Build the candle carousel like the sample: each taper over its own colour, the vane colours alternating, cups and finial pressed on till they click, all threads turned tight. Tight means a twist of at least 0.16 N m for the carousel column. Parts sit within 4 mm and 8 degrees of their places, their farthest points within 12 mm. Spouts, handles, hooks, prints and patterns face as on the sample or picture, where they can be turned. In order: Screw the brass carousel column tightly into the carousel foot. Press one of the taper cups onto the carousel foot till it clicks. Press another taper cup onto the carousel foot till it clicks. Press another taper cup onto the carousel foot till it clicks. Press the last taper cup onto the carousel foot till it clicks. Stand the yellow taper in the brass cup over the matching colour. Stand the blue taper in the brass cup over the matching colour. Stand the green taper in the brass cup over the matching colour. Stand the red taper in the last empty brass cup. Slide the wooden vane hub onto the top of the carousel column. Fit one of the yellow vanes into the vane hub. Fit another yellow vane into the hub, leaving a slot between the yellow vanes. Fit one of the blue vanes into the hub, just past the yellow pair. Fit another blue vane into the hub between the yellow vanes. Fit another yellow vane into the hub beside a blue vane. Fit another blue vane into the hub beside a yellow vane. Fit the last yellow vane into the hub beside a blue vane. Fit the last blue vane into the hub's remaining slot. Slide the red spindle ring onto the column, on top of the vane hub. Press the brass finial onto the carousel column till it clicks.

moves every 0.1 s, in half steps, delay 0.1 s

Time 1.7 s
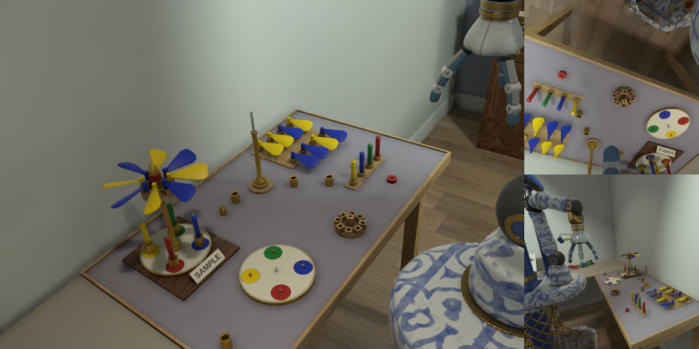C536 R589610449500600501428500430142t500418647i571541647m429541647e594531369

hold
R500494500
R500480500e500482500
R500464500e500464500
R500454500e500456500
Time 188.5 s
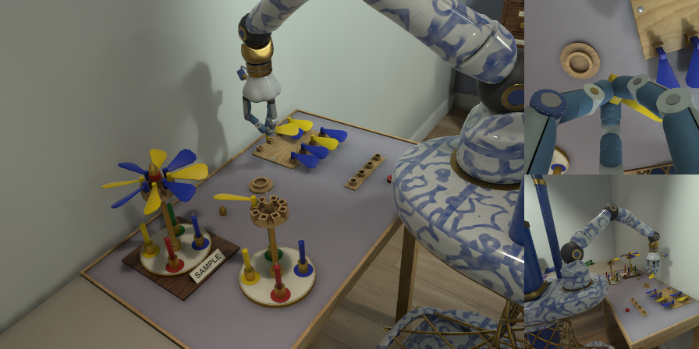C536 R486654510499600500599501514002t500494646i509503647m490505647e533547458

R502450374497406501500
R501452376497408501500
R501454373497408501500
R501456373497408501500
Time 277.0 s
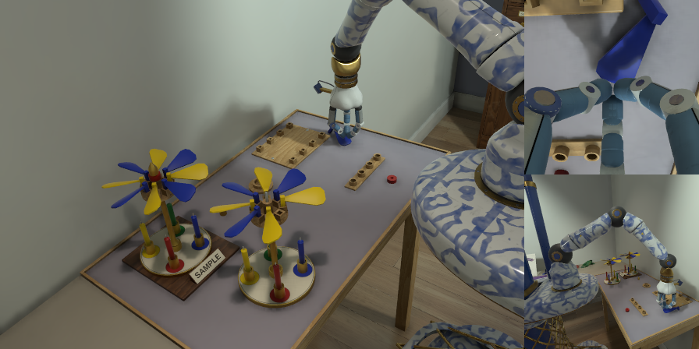C536 R540681541500600500594500533003t500491645i508506646m492506646e558561485

R500468500t500494501
R500488500t500499500i502500500m498500500
Rt500501500m500499500
Ri500499500
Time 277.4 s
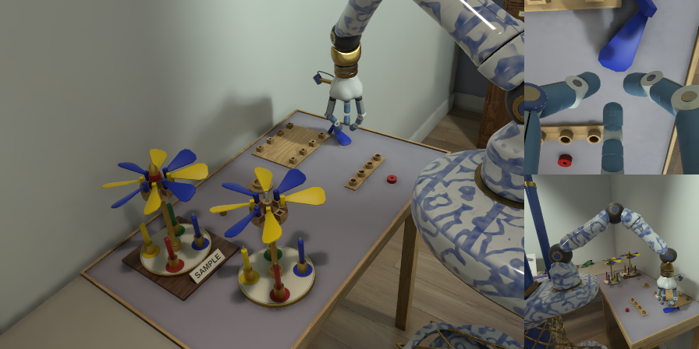C536 R540674541500600500594500533022t500481646i516510647m484510647e559557483

R502500501500504500500
R499494512501522506500t500501500
R500490522502544516500i499499500
R500488529499570526500t500501500i499499499m501499499
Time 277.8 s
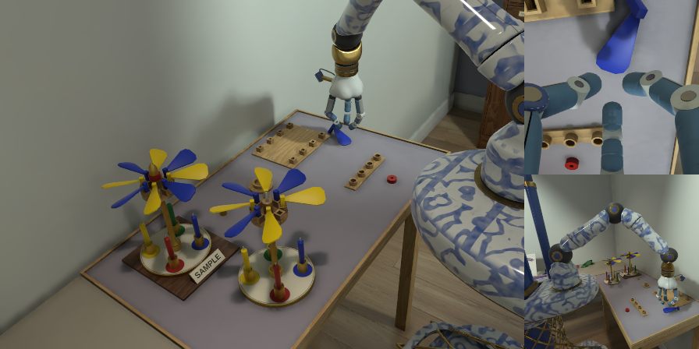C536 R540673542497600501597503522021t500482646i516510647m484510647e559557483

R502490533497590534500
R502492533492596538500
R504492534485598540500m500499500
R506500535479596542500
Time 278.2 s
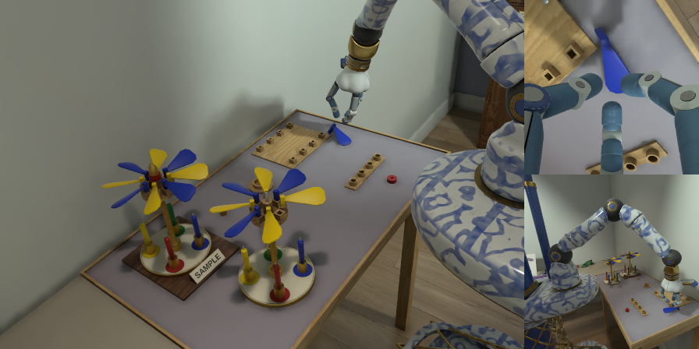C536 R540671550474596506586526457018t500483646i515509646m485509646e567555487

R505510532475590541500
R502516526477568535500e550520533
R498520518481546525500e539522528
R497514508490524515500e521514516
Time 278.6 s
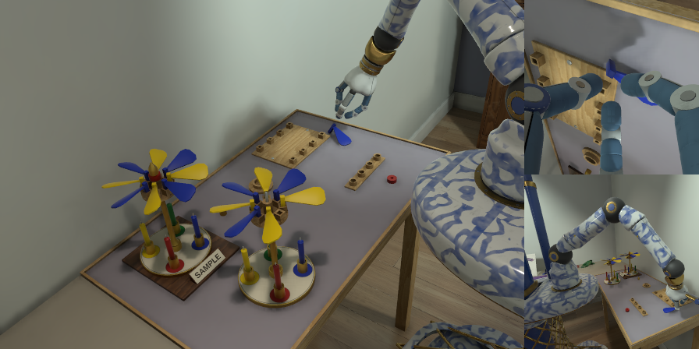C536 R540673556454588512538532413019t500483646i515509646m485508646e577557493

R499504502e507504504
Re503500499
hold
R498502499
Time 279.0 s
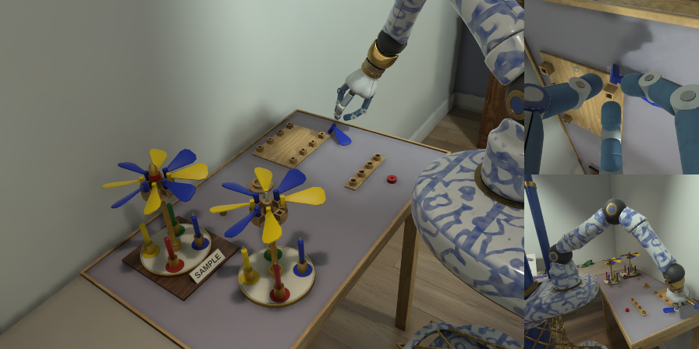C536 R540674557451586513531531410018t500483646i515509646m485508646e580559495

R491512499500492500500
R484522499500484500500
R482524502500486500500
R484524502500492500500
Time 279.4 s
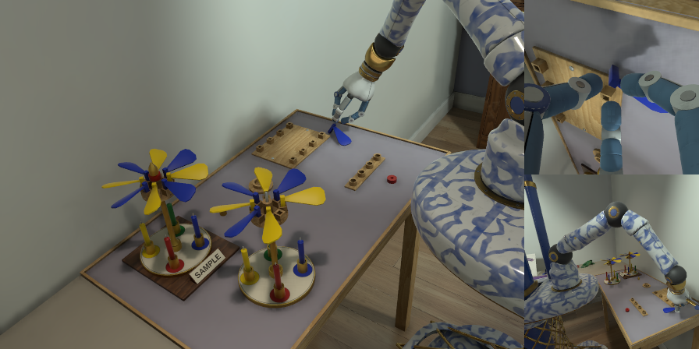C536 R537678556450586509537531413018t500483646i515509646m485508646e579562496

R486522500500496500500
R487518501
R494510501
hold
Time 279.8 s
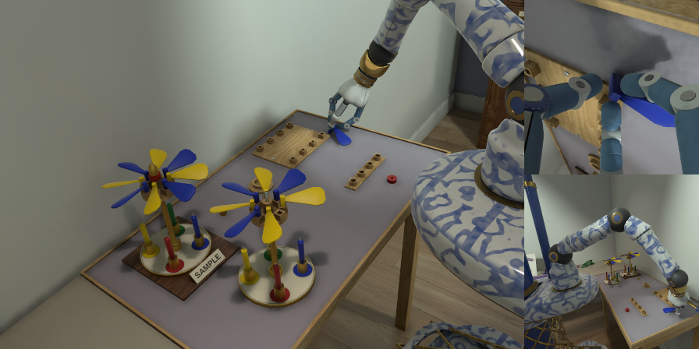C536 R534682557450586508540531414018t500483646i515509646m485508646e577567498

hold
Rt500502500i498499500m502499500
Rt500505500i497498500m504498500
Ri497498500
Rt500505500i496498500m504498500
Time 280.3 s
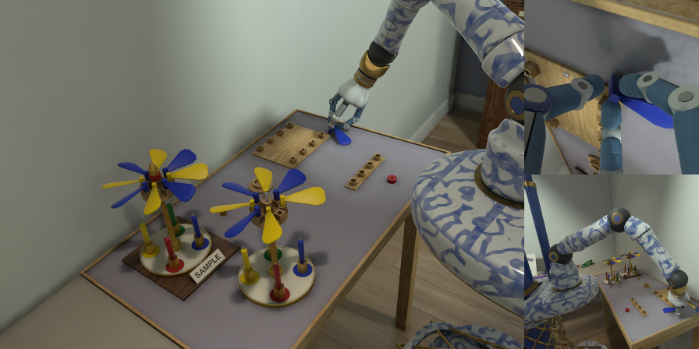C536 R535682557450586508540531414014t500486646i513508646m487507647e577567498

Rt500505500i496498500m504498500
Ri496498500m504498500
Rt500505500i501500500m500501500
Rt500505500m500501499
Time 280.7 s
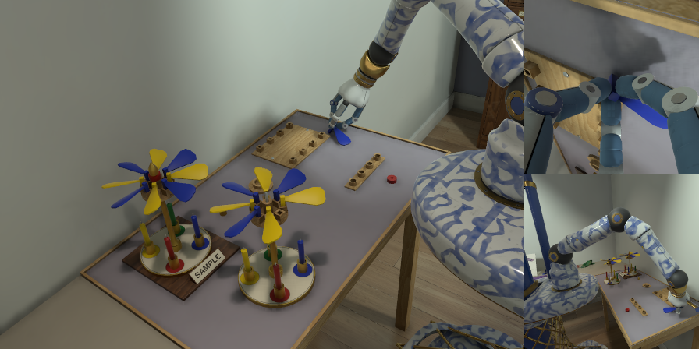C536 R535682557450586508540531414006t500491647i511506647m489506647e577567498

Rt500501499i497498498m504499498
Rt500502498i492496497m509495496
Rt500505496i488493494m512493494
hold
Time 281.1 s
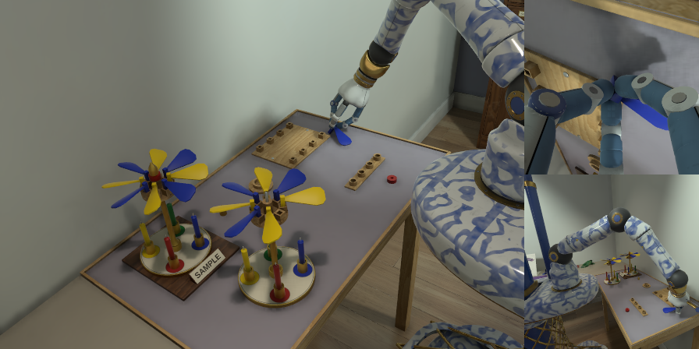C536 R535682557450586508540531414003t500493646i511505646m490505646e577567498

Ri489496495m510496495
hold
hold
R500486500
R500474500
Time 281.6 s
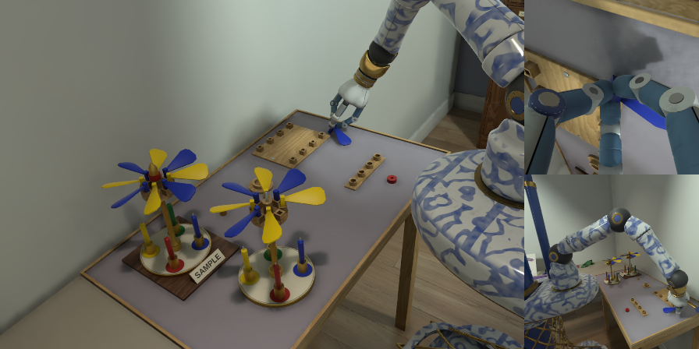C536 R535682557450586508540531414002t500494645i510504646m491504646e577567498

R500470500
R500474500
R500484500
hold
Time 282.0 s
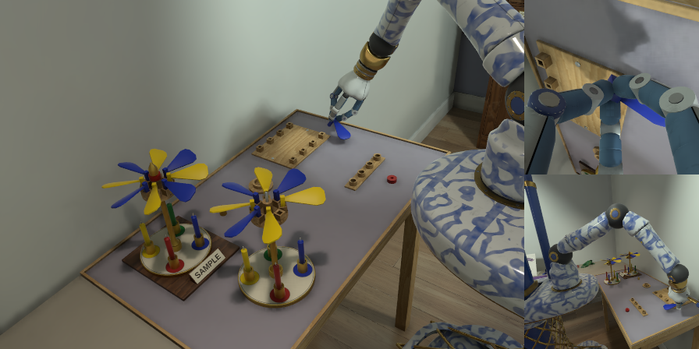C536 R534676557450586508539531414002t500494645i510504646m491504646e577563496

hold
R496490481501496498500
R492478458504490498500
R483466431516472494500
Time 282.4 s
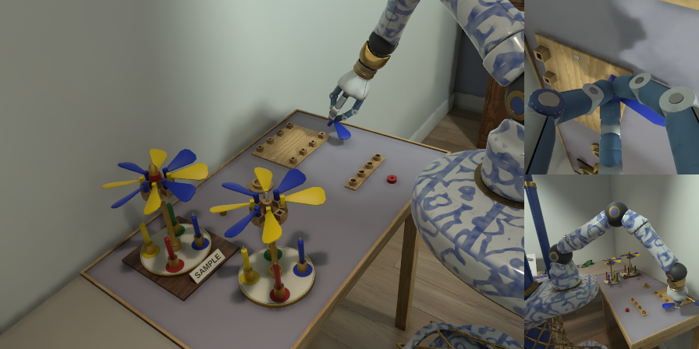C536 R534675555450586508541531414002t500494645i510504646m491504646e577562495

R480458412529450493500
R480458407538428490500
R482462416543414486500
R481466425544410484500t500504498m511497495
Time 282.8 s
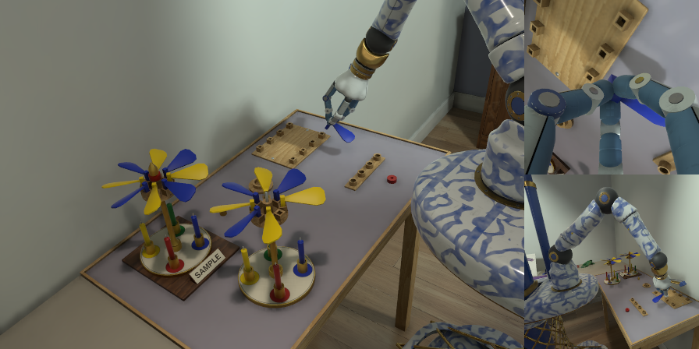C536 R530666536453588508574544449002t500494645i510504646m491504646e579548487

R483468428543408486500
R485468430543406486500
R482468430542406485500
R482468430539406485500
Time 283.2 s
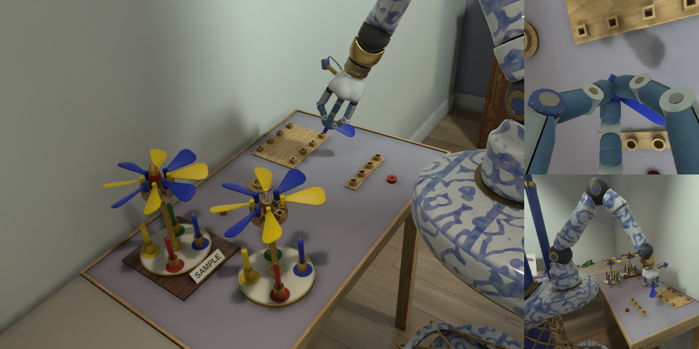C536 R526659520459591508589539523002t500494645i510504646m491504646e581538477

R482468430536406486500
R482466433536404486500
R481464432536404486500
R482464433533404486500
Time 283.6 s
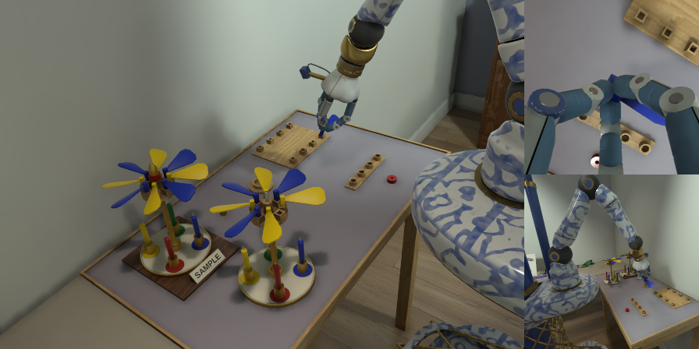C536 R522652505464593507552514584002t500494645i510504646m491504646e580530467

R481464435533402486500
R478464435531402487500
R480462433529402486500
R480462436528404487500
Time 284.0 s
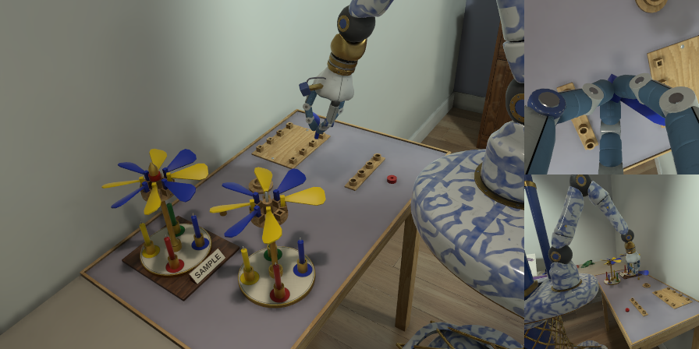C536 R518644491469595506481488597002t500494645i510504646m491504646e581524456

R480462436528402487500i488497494m511497494
R478462435526402486500e513486473
R477460437523402487500e513490477
R477460437521400487500
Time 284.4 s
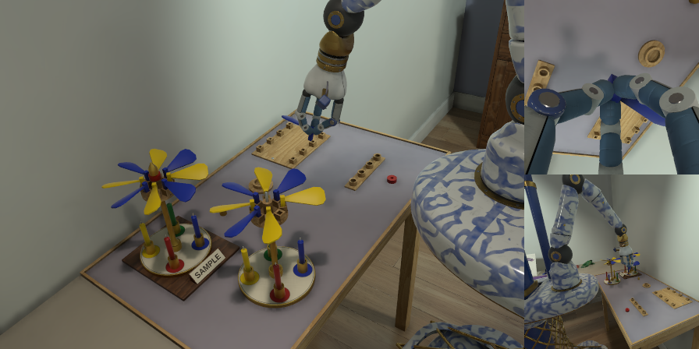C536 R513636476475597506420476555002t500494645i510504646m491504646e583521447

R477460434521400487500
R476462436519400489500
R477464437518400488500
R477464437516398487500
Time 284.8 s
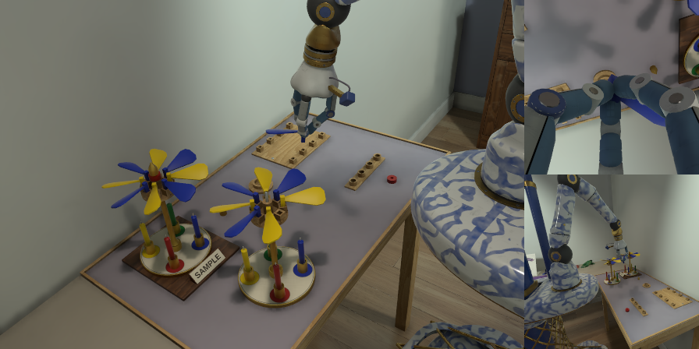C536 R508627462481598505404482481002t500494645i510504646m491504646e585519442

R476464436515398488500
R477466434512398489500
R477468434512398489500
R475472433511400488500i488496494m512497494
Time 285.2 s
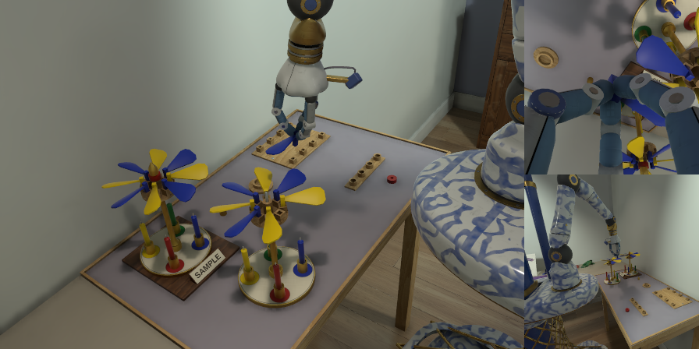C536 R503619448487599504444495417002t500494645i510504646m491504646e584519440

R473474432509400489500
R475482430508398488500
R476490428507398490500t500503498e457520532
R474508427504404491500
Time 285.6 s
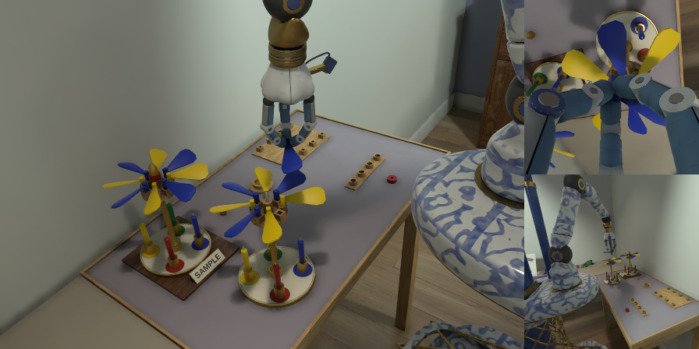C536 R498615432493600503518504402002t500494645i510504646m491504646e578521442

R476526428503412492500
R478552442502430494500
R486572459501448496500
R494566479499470497500
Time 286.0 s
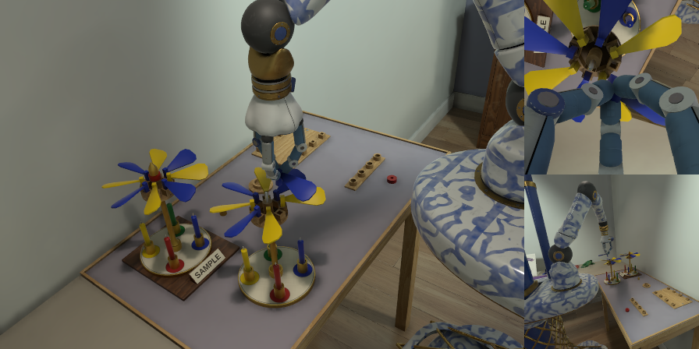C536 R493623419497600502570504429002t500493645i510504646m491504646e565528449

R498548492500488500500
R499524497
R500508500500500500500
Rt500503499
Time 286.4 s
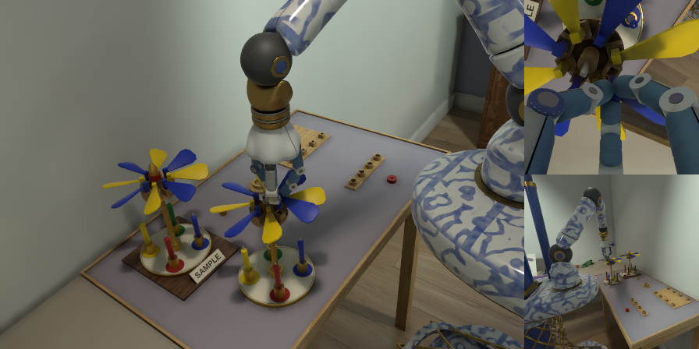C536 R493632417498600502577503436002t500493645i510504646m491504646e558533450

R502498501i488496493
hold
R500502500503500499500
R500504500506502499500i488497494
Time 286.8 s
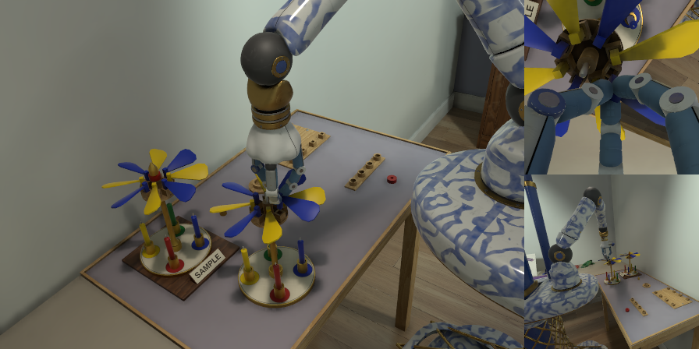C536 R493632417498600503577503436002t500493646i510504646m491504646e558533451

R500506500506502499500
R500504500504500501500
R500506500
R500510500502500501500m512496494
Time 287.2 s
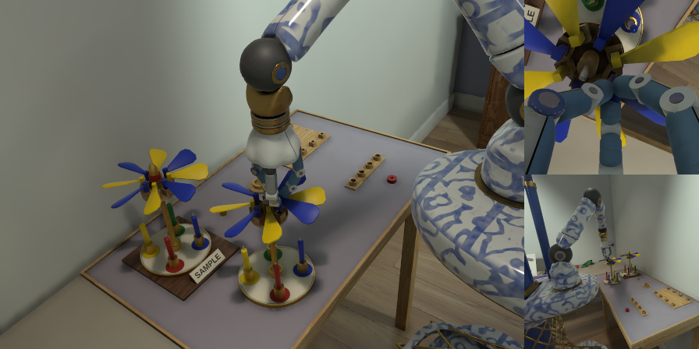C536 R493633417498600506577505436002t500493646i510504646m491504646e557533449

R502514501505502503500
R501512498507500507500
R501506498506500506500
hold
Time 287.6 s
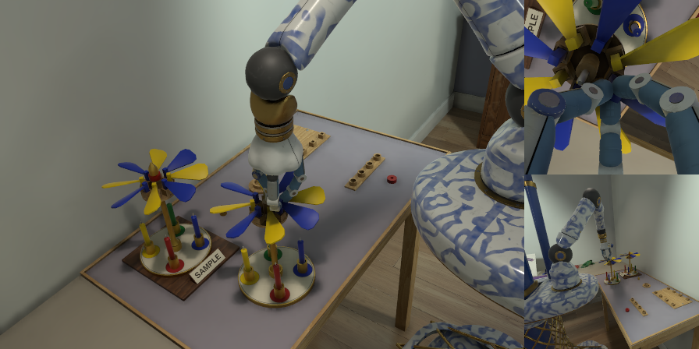C536 R493635417495599510576510436002t500493646i510504646m491504646e557533447

hold
R501502498501502503500t500502499i491498496m509497496
R502500497501506506500t500501500i497499499m503499499
R501498498502506508500t500499500i501500500m499500500
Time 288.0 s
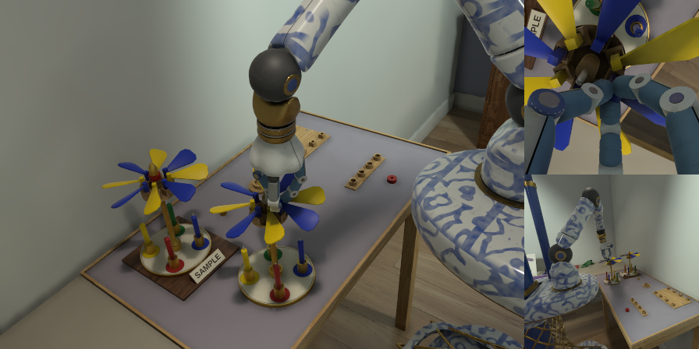C536 R493635417493599511575512435002t500493646i510504646m491504646e557532446

R501500498501504510500t500499500i501501500m499501500
R504500498501500510500t500498500i501501500m499501500
R506498499502496508500t500497500i502502500m498501500
R504496498t500493500i504503500m496503500
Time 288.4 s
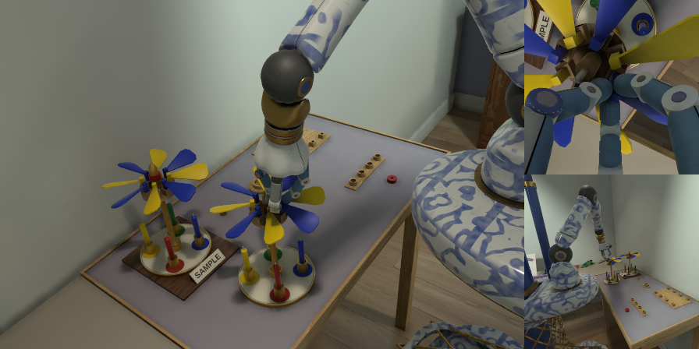C536 R493635416487598512573518434006t500491646i512504646m489505647e560530444

R504492498i504504500m496503500
R503482499498500499500t500495500i502503500m498503500
R502474501498500496500t500503501i497500500m504499500
R499480502496500495500i496499500
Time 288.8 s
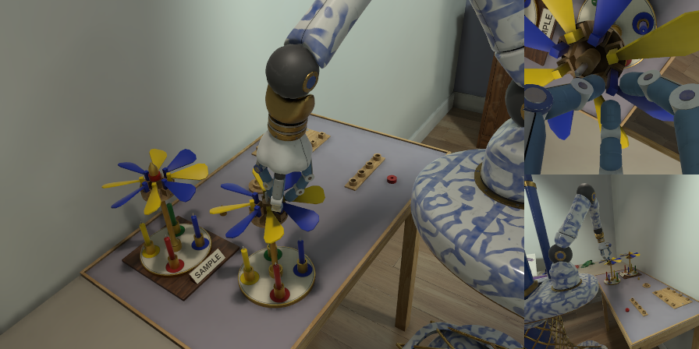C536 R494632416486598511573518435016t500485646i515508646m486508647e562528444

R496492502494500494500i496498500m505498500
R496500502494500494500t500506500i496498500m505497500
R497506501494500494500t500506500i496498500m505497500
R499512502t500506500i496498500m505497500
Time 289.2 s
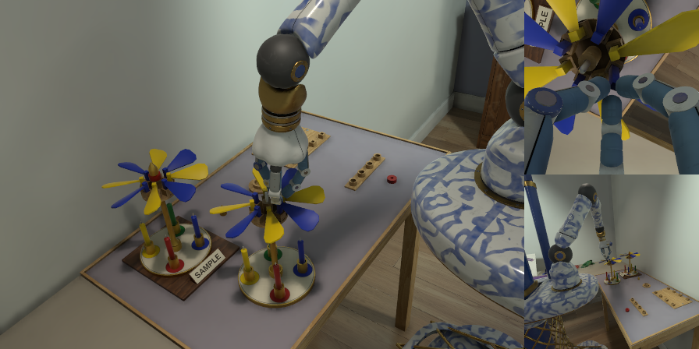C536 R494631416490599508574512434005t500491647i511506647m491505647e562529446

R497518505499500497500i496498500m505497499
R497524505t500503499i496497500
R497528505i495497500m502498499
R498524503t500506497i496498498m506497497
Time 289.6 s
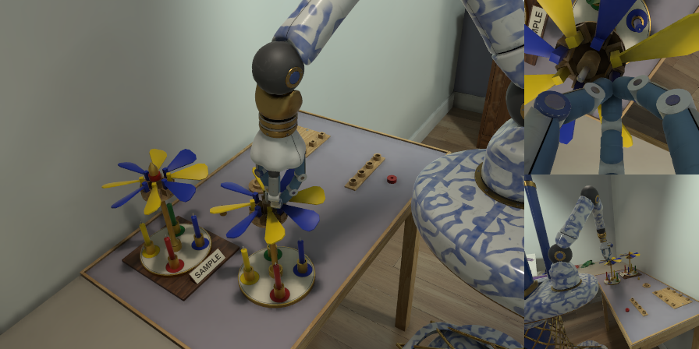C536 R493634417492599507574511434000t500493648i508504647m493504648e559531447

Rt500509495i493497495m510495494
hold
Rm509496495
R499506502
R500490500
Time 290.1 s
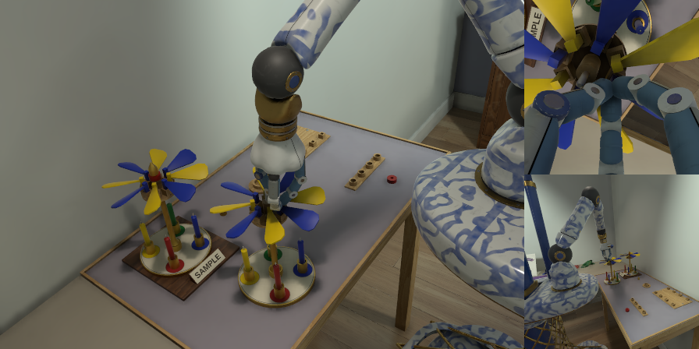C536 R493636417492599507574511434000t500494647i509504646m493503647e558532448

R501470503
R511458517t500508496i492496496m510494495
R524460533i492495496
R542472564t500501498i498498498m503497497
